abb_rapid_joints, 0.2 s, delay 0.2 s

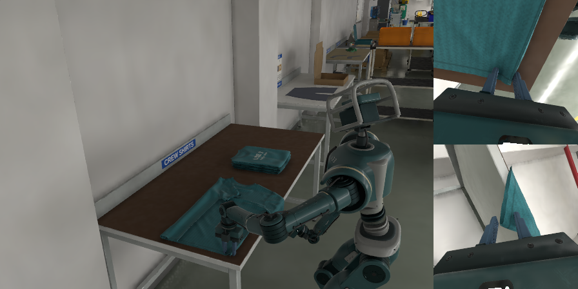R joints 7 18 -57 48 -143 -85 -98, 400 -140 727, 76 33 55, -50 -23 83, 35. L joints 72 54 -89 89 -101 77 -53, 487 313 814, 1 1 -100, -100 0 -1, 32. Torso joints 379. Base. Camera -93 1490 1829, 43 -82 -37, -89 -45 -5
T_ROB_R: MoveAbsJ [7.1,18.0,-57.4,47.6,-143.0,-85.5,-98.3], vmax, fine, tool0;
T_ROB_R: g_MoveTo 34.6;
T_ROB_L: MoveAbsJ [72.5,54.0,-89.0,89.2,-101.1,76.8,-53.3], vmax, fine, tool0;
T_ROB_L: g_MoveTo 32.1;
Set_torso [378.5];
Set_base [0.0,0.0,0.0];

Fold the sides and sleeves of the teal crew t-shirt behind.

T_ROB_R: MoveAbsJ [6.3,19.3,-57.2,50.7,-142.8,-84.3,-99.2], vmax, fine, tool0;
T_ROB_R: g_MoveTo 19.8;
T_ROB_L: MoveAbsJ [72.4,53.2,-88.9,87.7,-100.4,77.1,-54.2], vmax, fine, tool0;
T_ROB_L: g_MoveTo 19.8;
Set_base [-0.1,0.0,0.0];
